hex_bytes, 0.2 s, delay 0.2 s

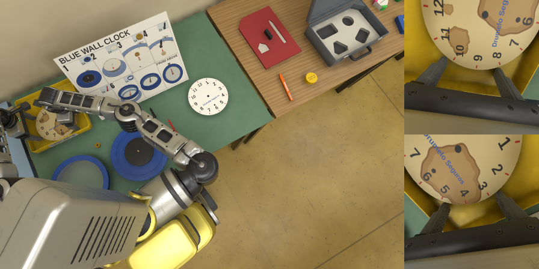R -536 943 306, -10 99 -1, -15 0 99, 90. L -700 941 256, 9 100 4, 43 -1 -90, 90. Base. Camera 961, 0 97 24, 100 0 0

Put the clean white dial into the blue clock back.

81F7FC6F88008008002FF8197FD6FA8008008002EC800800800
